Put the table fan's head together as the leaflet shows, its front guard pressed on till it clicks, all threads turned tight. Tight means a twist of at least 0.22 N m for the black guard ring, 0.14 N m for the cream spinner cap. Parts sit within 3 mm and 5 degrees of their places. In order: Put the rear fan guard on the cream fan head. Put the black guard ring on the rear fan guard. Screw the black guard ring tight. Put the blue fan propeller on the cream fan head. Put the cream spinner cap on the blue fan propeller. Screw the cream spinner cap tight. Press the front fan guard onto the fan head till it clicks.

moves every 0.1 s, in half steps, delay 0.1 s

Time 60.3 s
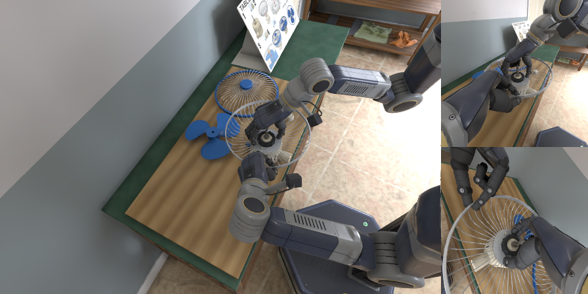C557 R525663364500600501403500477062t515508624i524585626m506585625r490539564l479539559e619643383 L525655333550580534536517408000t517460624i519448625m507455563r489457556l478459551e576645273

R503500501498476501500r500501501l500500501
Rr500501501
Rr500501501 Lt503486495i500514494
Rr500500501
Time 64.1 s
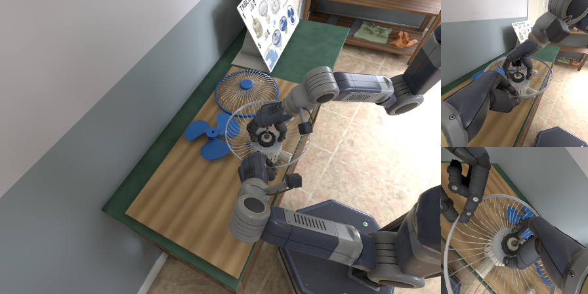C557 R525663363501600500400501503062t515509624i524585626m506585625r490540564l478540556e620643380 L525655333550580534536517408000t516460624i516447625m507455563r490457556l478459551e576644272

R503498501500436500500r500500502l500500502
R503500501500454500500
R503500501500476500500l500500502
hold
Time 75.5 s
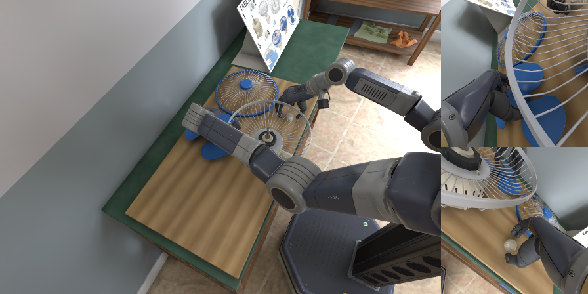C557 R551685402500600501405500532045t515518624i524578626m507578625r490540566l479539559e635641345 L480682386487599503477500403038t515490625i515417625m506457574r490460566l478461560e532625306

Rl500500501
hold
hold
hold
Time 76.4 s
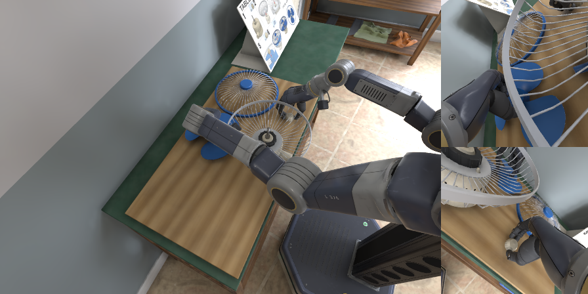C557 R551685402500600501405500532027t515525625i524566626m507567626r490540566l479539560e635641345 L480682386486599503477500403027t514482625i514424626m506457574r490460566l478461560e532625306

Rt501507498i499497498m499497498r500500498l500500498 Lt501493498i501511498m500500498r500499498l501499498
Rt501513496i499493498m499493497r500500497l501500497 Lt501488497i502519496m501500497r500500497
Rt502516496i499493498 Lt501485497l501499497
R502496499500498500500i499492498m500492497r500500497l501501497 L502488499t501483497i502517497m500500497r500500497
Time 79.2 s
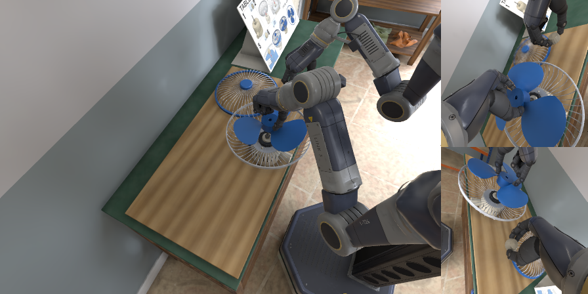C557 R553651406501600500407501463025t515526624i524565625m506566625r490543556l478541551e619644374 L526642364487599494542500409027t515483624i515427625m506455563r490458556l478458551e558642288

hold
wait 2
R502500499
L500502500
L499506503
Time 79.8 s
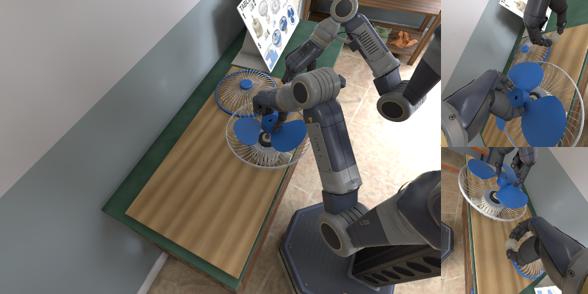C557 R554651406501600500407501464025t515526624i524565625m506566625r490543556l478541551e619644374 L526642364487599494541500409027t515483624i515427625m506455563r490458556l478458551e558642288

L498508501
L499508498
L501508497
L501510497
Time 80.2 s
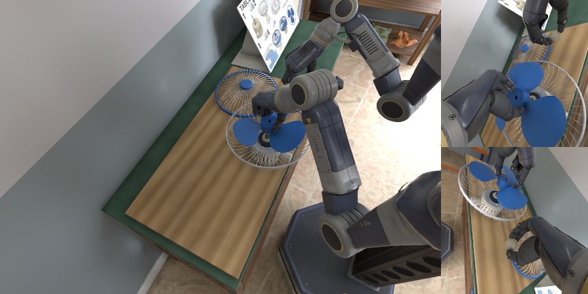C557 R554651406501600500407501464025t515526624i524565625m506566625r490543556l478541551e619644374 L525644364487599494541500409027t515483624i515427625m506455563r490458556l478458551e559643287

L501510497
R501498497 L501508497
L502508499
L502510499
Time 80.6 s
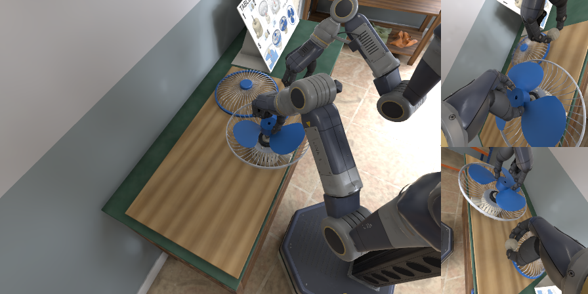C557 R554651406501600500407501464025t515526624i524565625m506566625r490543556l478541551e619644374 L525646364487599494541500409027t515483624i515427625m506455563r490458556l478458551e560643285

L501510497
L501508497
L501508497
L501510497
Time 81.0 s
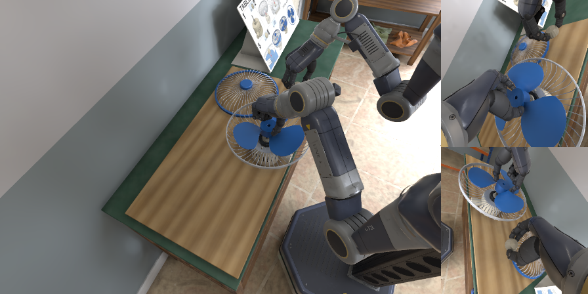C557 R554651406501600500407501464025t515526624i524565625m506566625r490543556l478541551e619644374 L525649364487599494541500409027t515483624i515427625m506455563r490458556l478458551e561643284

L501510497
L502508499
L502508499
L501508497
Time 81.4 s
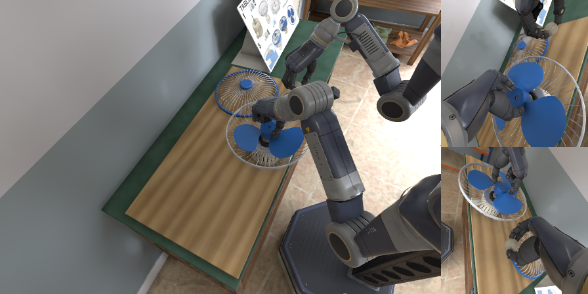C557 R554651406501600500407501464025t515526624i524565625m506566625r490543556l478541551e619644374 L525651364487599494541500409027t515483624i515427625m506455563r490458556l478458551e562644283

L501510497
L501510497
L501508497
L502508499
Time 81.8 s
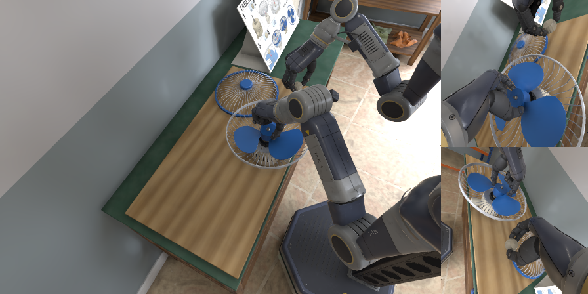C557 R554651406501600500407501464025t515526624i524565625m506566625r490543556l478541551e619644374 L525654364487599494541500409027t515483624i515427625m506455563r490458556l478458551e563644281

hold
hold
R497486492501492502500 Lt500487498i501513497
R492472484501484502500 L501498497t500496500i500504500
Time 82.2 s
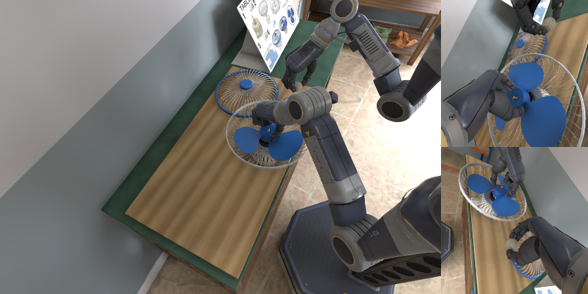C557 R554651405501600500407501463025t515526624i524565625m506566625r490543556l478541551e618644375 L525654364487599494541500409027t515483624i515427625m506455563r490458556l478458551e563644281

R482458468500476500500 L501496497t500501500i500499500
R473452456500468500500e472488553 L499494498t500502500i500498500
R470462453500464500500 L499486498503500497500t500503500i500497500
R473480455498464501500 L499474496507502491500t500504500i500496500
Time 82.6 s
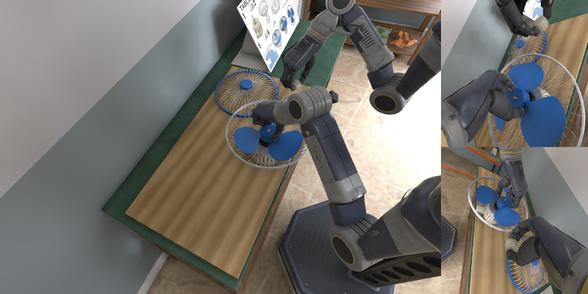C557 R549642398500600501417500445025t515526624i524565625m506566625r490543556l478541551e613642385 L525654364488599495541500409030t514485624i514424625m506455563r490458556l478458551e563644282

R468490448498464501500 L498462490513504483500t501504500i501494500m500501505r500500503l501502502
R464496441500464500500 L499458481517504477500t501502500i501496500m500502507r500501504l501503503
R460498438500462500500 L498470467518504474500m500502507r500502507l500502505
R460500436498462501500 L497488452518506472500t500499500m500500506l500501504
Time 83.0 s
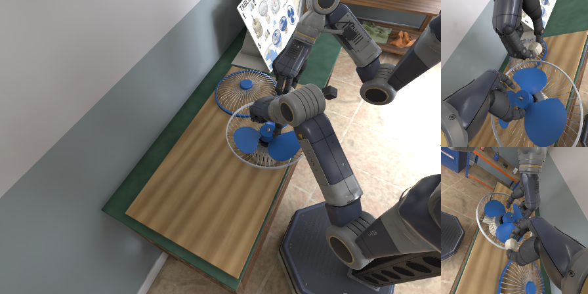C557 R541640387500600500436500423025t515526624i524565625m506566625r490543556l478541551e606639389 L526646362502600505539504408036t515489624i515419626m506456568r490458559l479461553e563644281

R460500436499464503500 L498498443519506472500m500500505r500500504
R460500436501464502500 L499500439519504472500r500500502l501500502
R462500437500464500500 L498500437519504472500r500500502
R464502441498464501500 L498500437519506472500l500500502
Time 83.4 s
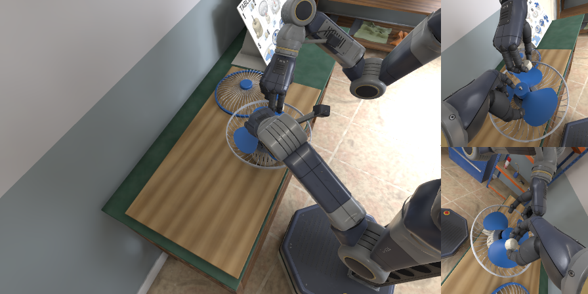C557 R532640373500600500460500408025t515526624i524565625m506566625r490543556l478541551e596635392 L526645350523595519537510408035t515488624i515419626m506457574r490459564l479461557e569645275

R471508455499470503500 L501502438518506474500l500500502
R483516472499476503500 L500504441518506474500r500500501
R493520486498482501500 L500510449516504475500
R499518496500488500500 L502520459513504478500
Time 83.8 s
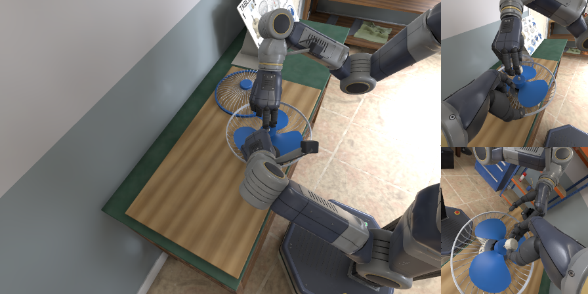C557 R526643364500600499481500402025t515526624i524565625m506566625r490543556l478541551e591632392 L526646337542585532536516408035t515488624i515419626m506457574r490460566l479461559e574645273

R502510499 L501532474
L502540489
L503536497499500498500
L502524499
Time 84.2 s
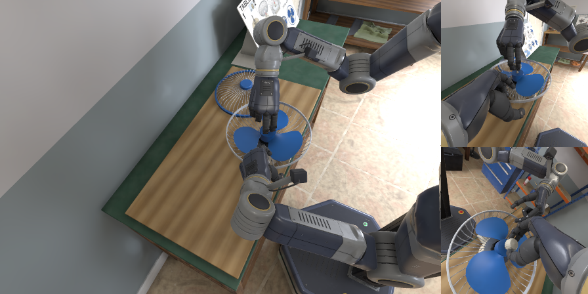C557 R525645364500600500485500401025t515526624i524565625m506566625r490543556l478541551e591632392 L526653333549580535536517408035t515488624i515419626m506457574r490460566l479461559e577644272

L502512499
L502504499
hold
hold
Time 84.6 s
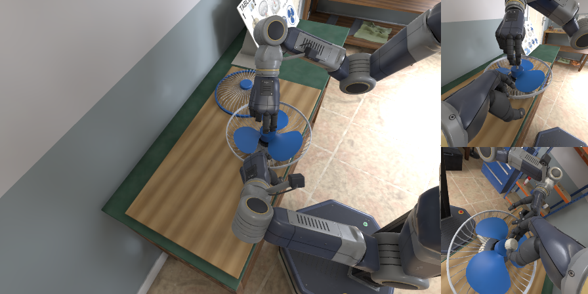C557 R526645364500600500485500401025t515526624i524565625m506566625r490543556l478541551e591632392 L526655333550580535536517408035t515488624i515419626m506457574r490460566l479461559e578644272

Lt500496500i500504500
R503504501 Lt500495500i500505500
R503508501
R502508499 Lt500496500i500505500
R502508499 Lt500496500i500505500
R502510499 Lt500496500i500505500
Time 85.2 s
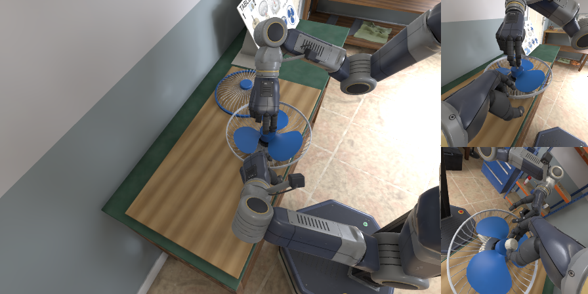C557 R525647364500600500485500401025t515526624i524565625m506566625r490543556l478541551e591633392 L526655333550580534536517408026t515482624i515425626m506457574r490460566l479461559e578644272

R502510499 Lt500496500i500506500
R503508501 Lt500496500i500506500
R503508501 Lt500496500i500506500
Lt500495500i500506500
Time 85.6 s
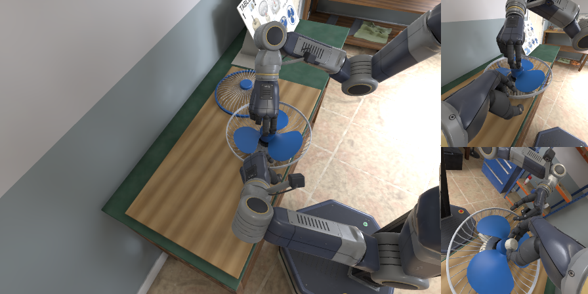C557 R526649364500600500485500401025t515526624i524565625m506566625r490543556l478541551e592634391 L526655333550580534536517408018t515478625i515432626m506457574r490460566l479461559e578644272

R502500499 Lt500495500i500506500
Lt500495500i500506500
Lt499495500i500506500
Lt500495500i501506500
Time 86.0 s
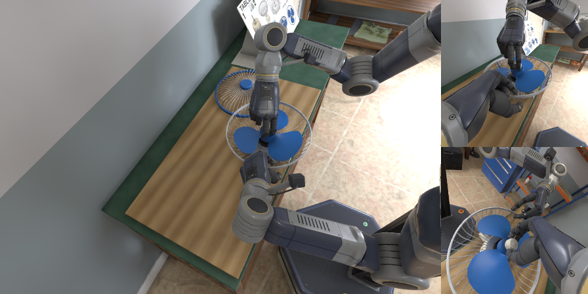C557 R526649364500600500485500401025t515526624i524565625m506566625r490543556l478541551e593634391 L526655333550580534536517408009t515472625i516439626m506457574r490460566l479461559e578644272

Lt500495500i501506500
Lt500495500i501506500
Lt500495500i501506500
Lt500495500
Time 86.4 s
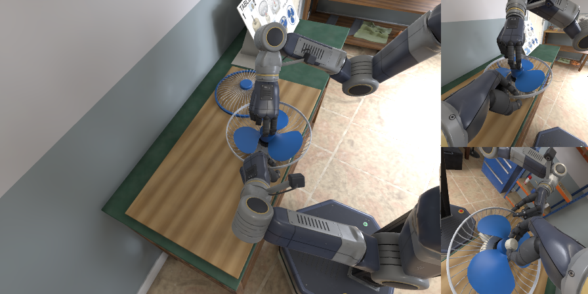C557 R526649364500600500485500401025t515526624i524565625m506566625r490543556l478541551e593634391 L526655333550580534536517408000t515466625i516445626m506457574r490460566l479461559e578644272

R502500499500504500500 Lt500495500i500503499
R502498499500514500500 Lt500495500
R502498499500532500500 Lt500498499i500504499
R501500497500552500500 Lt500493497i501510497m500500499r500500499l500500499
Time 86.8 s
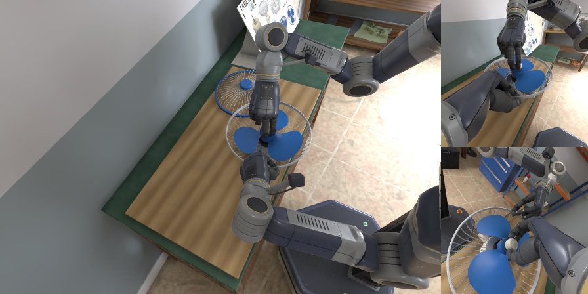C557 R526649364500600499477500403025t515526624i524565625m506566625r490543556l478541551e595635390 L526655333550580534536517408000t515462625i516447626m506457574r490460566l479461559e578644272

R501500497500570500500 Lt501487495i503516494m500500497r500500497l501500497
R502500499502584499500 Lt502484494i504519492
R502500499502592499500 Lm500500497r500500497
R501500497502596499500 Li503517493m500500497r500500497l501500497
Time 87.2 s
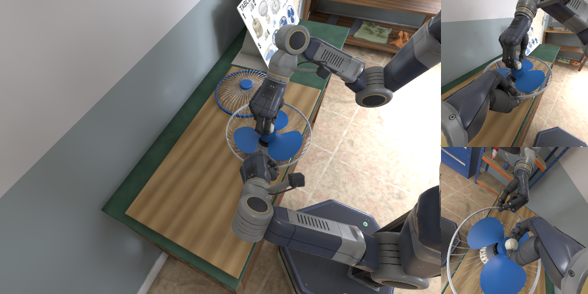C557 R526649364500600500428500430025t515526624i524565625m506567625r490543556l478541551e606641381 L526655333550580534536517408000t515461624i516448626m506457571r490460563l479461557e578644272

R501500497500596500500 Lm500500497
R502502499501594502500 Lm500500497r500500497
R502502499502594499500 Lt502486495m500500497r500500497l500500498
R502502499501596497500
